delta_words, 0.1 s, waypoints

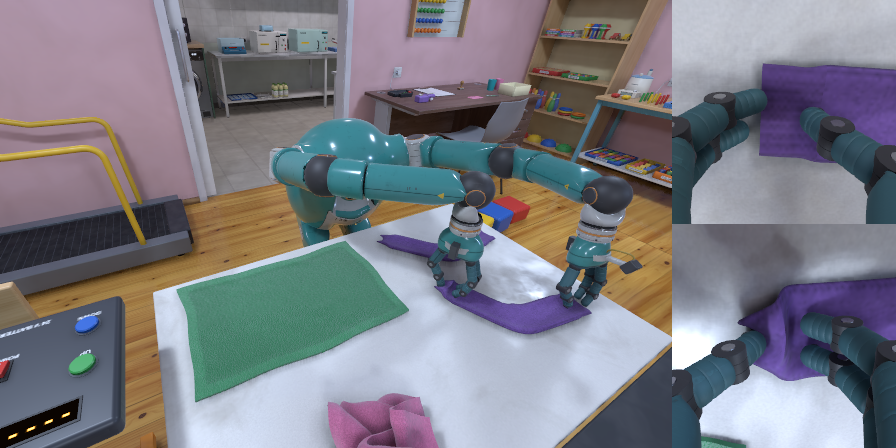R 272 501 522, 3 100 -3, 78 -4 -62, 22, tips 0 -20 146, 12 18 147, -12 18 147. L 532 499 485, 6 98 -19, -93 -1 -36, 27, tips 0 19 146, 12 -19 147, -12 -30 147. Base. Camera 1279, 2 55 83, 100 -3 0

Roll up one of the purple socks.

R right 4 down 3 near 3 ccw 1 close 14t500508500i500493500m500492500 L left 5 down 4 near 3 tipleft 1 close 9t500494500i500506500m500500500
